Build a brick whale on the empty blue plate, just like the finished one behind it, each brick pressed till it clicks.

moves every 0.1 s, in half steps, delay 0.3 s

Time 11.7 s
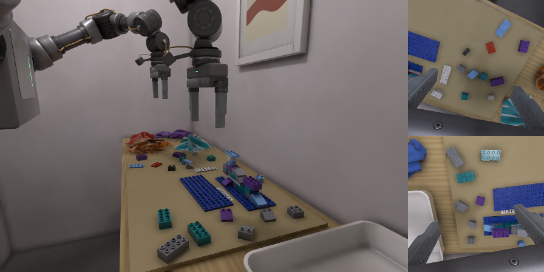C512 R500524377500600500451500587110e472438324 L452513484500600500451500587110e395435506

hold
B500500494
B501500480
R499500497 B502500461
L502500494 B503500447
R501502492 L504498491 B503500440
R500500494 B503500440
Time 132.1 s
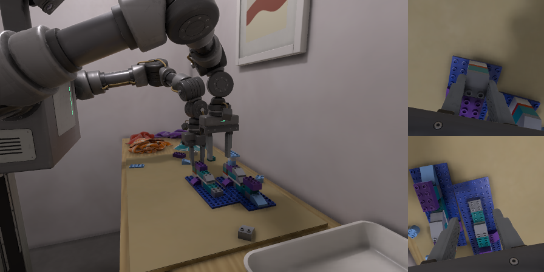C512 R510556410500600500408500460049e491468355 L491577457500600500592500540031e449486496

L497504501
L497500501
L497500501502500501519
hold
L500500500
hold
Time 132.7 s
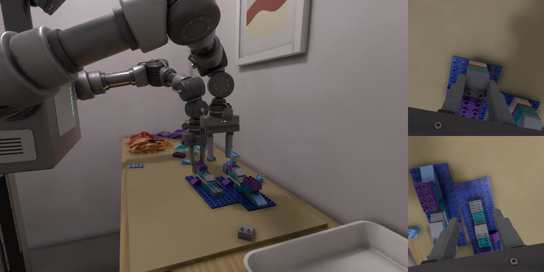C512 R510556411500600500408500460049e491468355 L491577457500600499592500540031e449486496

hold
hold
L499484502
L499464502
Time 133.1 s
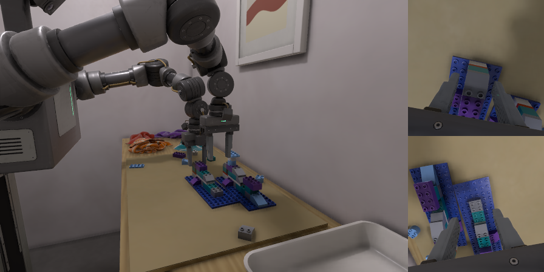C512 R510556411500600500408500460049e491468355 L491577457500600500592500540050e449486496

L498436510
L496420520e479434509
L495422533e472422510
L497438535
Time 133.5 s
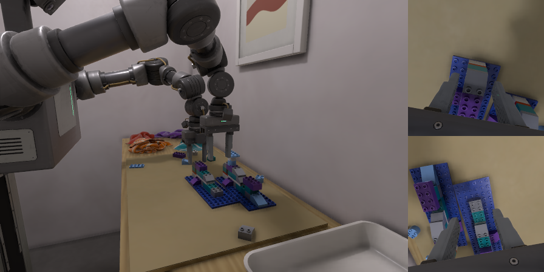C512 R510556411500600500408500460049e491468355 L491574458500600500592500540050e449484496

L498458532
L498476521
L500488511
hold
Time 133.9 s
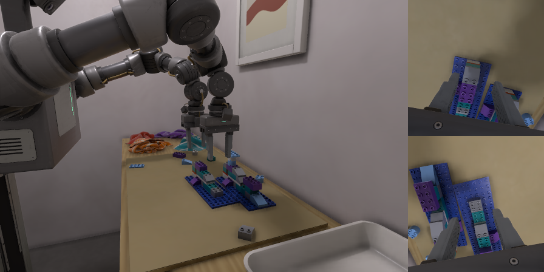C512 R510556410500600500408500460049e491468355 L491559463500600500592500540050e444470499

hold
hold
hold
B500500504
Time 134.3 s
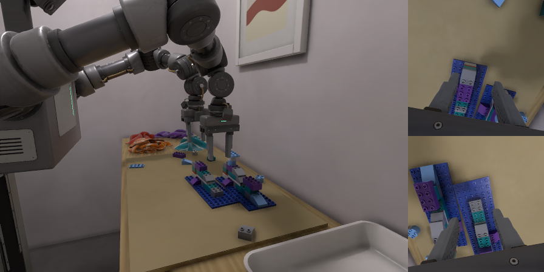C512 R510556411500600500408500460049e491468355 L491556466500600500592500540050e442468500

B500500516
B500500534
R498498506 L498500506 B500500549
B500500561
